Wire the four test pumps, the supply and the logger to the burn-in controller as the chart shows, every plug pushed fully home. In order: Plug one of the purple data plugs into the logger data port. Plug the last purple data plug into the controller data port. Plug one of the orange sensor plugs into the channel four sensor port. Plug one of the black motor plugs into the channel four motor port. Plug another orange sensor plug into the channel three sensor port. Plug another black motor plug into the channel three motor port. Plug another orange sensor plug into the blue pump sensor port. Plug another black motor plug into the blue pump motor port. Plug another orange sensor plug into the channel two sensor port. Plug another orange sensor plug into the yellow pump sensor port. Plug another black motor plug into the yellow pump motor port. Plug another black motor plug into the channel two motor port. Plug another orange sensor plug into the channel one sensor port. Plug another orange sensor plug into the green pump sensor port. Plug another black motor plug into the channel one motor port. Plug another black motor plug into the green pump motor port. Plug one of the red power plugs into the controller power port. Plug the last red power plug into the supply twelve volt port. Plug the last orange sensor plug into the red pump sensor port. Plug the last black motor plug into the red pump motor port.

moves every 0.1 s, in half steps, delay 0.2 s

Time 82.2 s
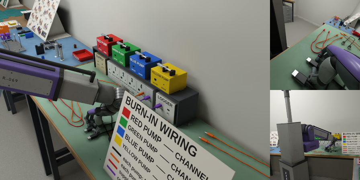C531 R446687474475594478434500575005t518530604i518564604m506536587r492531578l482532570e457632462

Rt499504501i500496500
Ri500499501
Rt500503499i501497499m500500499r500500498l501500500
Rt500508497i501493496m500498496r500499496l501500497
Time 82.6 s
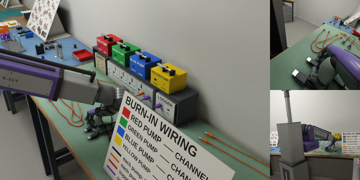C531 R446687474475594477434500575002t518531603i519561604m506536587r492531578l482532570e457632462

Rt500511495i502489494l502499496
Rt500510496m500498496r500499496l502499496
Rt500511495i502488494m500498496r500499496l502499496
Rm500498496r500499496l501499496
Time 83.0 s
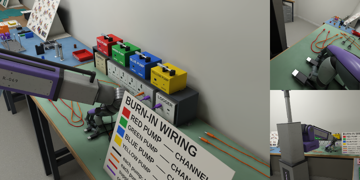C531 R446687474475594477434500575000t519533603i519560603m506535584r492531575l482532567e457632462

Rm500499496r500499496l501499496
Rm500499496r500499496l501500496
R498506499m500499496r500499496
Rm500499496r500499496l500500498
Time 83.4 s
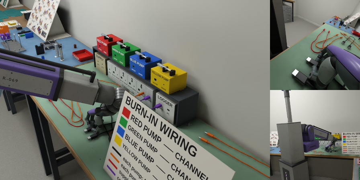C531 R446687474475594477434501575000t519534603i519560604m506532579r492529571l484530562e457632462

Rm500500496r500499496l500500498
R498502499t500513493i503486492r500500496l500501499
R497480501502502501500t501517490i504482488m500500497l500501499
R498456504503506499500t501518489m500501498
R504446511506518496500i504483489m500501498r500500497
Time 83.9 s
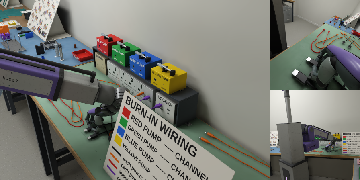C531 R446687474475594477434500575000t518534604i519560604m507532573r492528566l483531557e457632461

R507456517508530493500t501513492i502487493m500500498l500500499
R508470521509538491500i503487493
R509478522510540489500t502515491i502485491l501500500
R511484523508540488500t503516490i501483488l501500501
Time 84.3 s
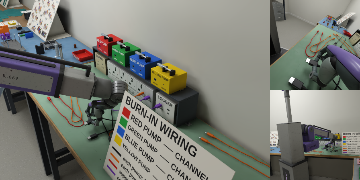C531 R447678477475596485446499584000t517535604i522559604m507532570r492528564l483531556e455624459

R512488526507540490500t503518488i504481487
R514490527504540491500t504519487i505481486r499501499
R518490528503542493500i504481486
R520490532503542495500
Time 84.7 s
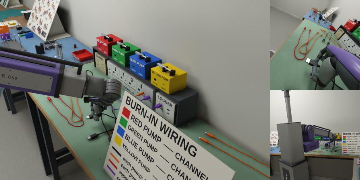C531 R450676482479598495470498595000t516535604i519559604m507532569r492528564l483531556e449620455

R521492535502542496500
R523492535500542500500
R526492534501542503500
R529492536501542503500
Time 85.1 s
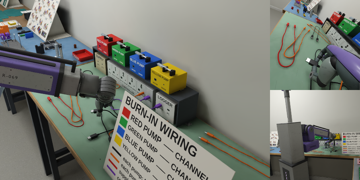C531 R454674489482598502499498600000t517535605i519559604m507532569r492529564l483531556e444618456

R528492538503542504500
R528492538502542505500
R529492536501542507500
R531494537501540507500
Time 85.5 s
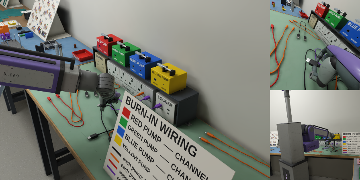C531 R460673497480598508528498596000t518535605i519559604m507532569r492529564l483531556e443617459

R530494534502540505500
R528492533502542505500t503518488i504483489
R527490533502542505500t503519487i504483488
R527492531503542504500t502517488i503484489
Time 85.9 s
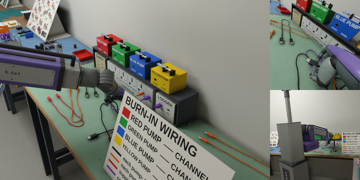C531 R466672504478596514553500585000t518535605i519559604m507532569r492529564l483531556e442617465

R526492528503542504500t502519487i504482488
R523494526503542504500t502517488i503484489
R521494526503542504500t503518487i503482488
R520494523502542501500t504519486i504481487
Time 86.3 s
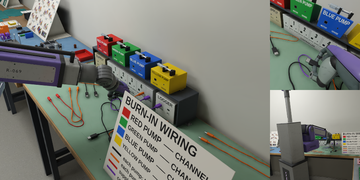C531 R471670511479595522575501566000t517535604i519559604m507532569r492529564l483531556e441616470

R519494520502542501500
R515496516502542501500i504482487
R513496515503542504500t502520486
R512498512504542502500
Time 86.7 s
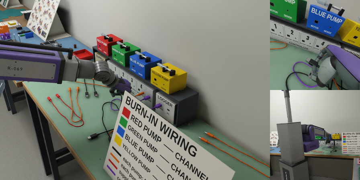C531 R476669516485595528591502542000t519535605i519559604m507532569r492529564l483531556e438615477

R511500510504542502500
R507500508504542502500
R505500507504542502500
R504502506504542502500
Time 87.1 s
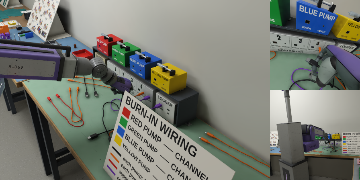C531 R478669519492594533599503514000t519535605i519559604m507532569r492529564l483531556e434615483

R503504504504542502500
R504504502504542500500
R502504501504542500500
R502506501504544500500
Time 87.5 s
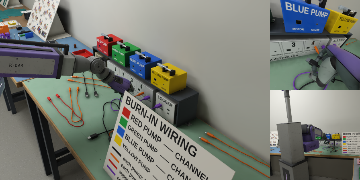C531 R480670520502593537598505482000t519535605i519559604m507532569r492529564l483531556e430616490

R502506501504544500500t502518487i504483489
R503506499504542500500t502520485i504482487
R502506501504542500500
R504508502504542497500t502518487i504483489
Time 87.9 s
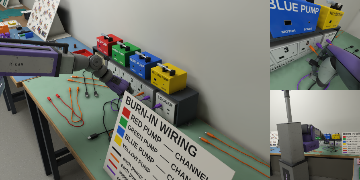C531 R480671521512592538591505458000t519535605i519559604m507532569r492529564l483531556e428617496

R505508503504542497500t502515489i503486492
R511508505504542497500t501514490i502487493
R515508510504538497500t501510493i502491496r500500498
R522506515504530497500t501509493
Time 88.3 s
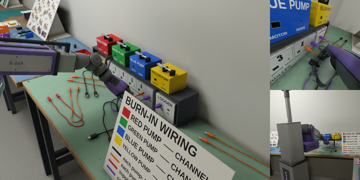C531 R482673522525591534573506432000t519535604i521560605m507532569r492529564l483531556e429620506

R525504517503520499500i497490493r500500499
R519500511i500489493
hold
hold
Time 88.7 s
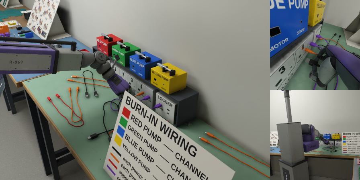C531 R487675524531590532562506421000t518535604i519561605m507532569r492529564l483531556e432622512

hold
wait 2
R512498508500502500500
R524500516500504500500
R525500517500504500500
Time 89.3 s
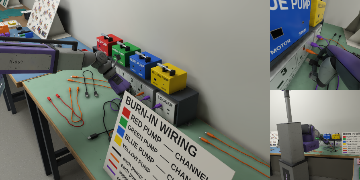C531 R487674525531590532561506421000t518535604i519561605m507532569r492529564l483531556e433622513

R517498510
R509498504504504502500
R504498502505506503500
R503498499
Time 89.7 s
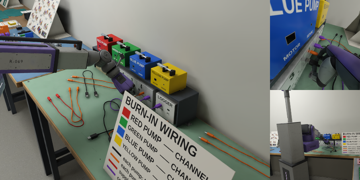C531 R491675528532590531560506420000t518535604i519561605m507532569r492529564l483531556e438622517

Rt502511494i501488493
Rt503513492i502486491
Rt503515491i503484490
Rt504517489i504483489
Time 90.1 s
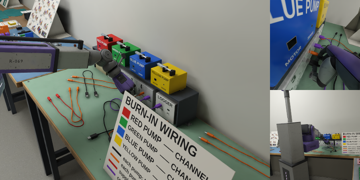C531 R492675528532589532557509419000t517535604i518560605m507532569r492529564l483531556e439622517

R500498500t504516490
R502498501498498499500t503514491i502486491
R502496501496496498500t503512492i502488493
R502496501t503511493i502489494
